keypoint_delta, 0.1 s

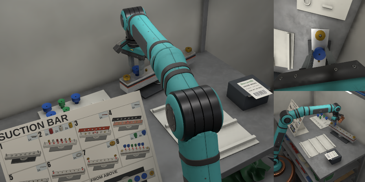R -33 733 1157, 1 100 1, -80 0 60, 36. Base. Camera 849, -3 59 81, 100 4 0

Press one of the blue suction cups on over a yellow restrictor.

R500497500492500507508500495 B500500500
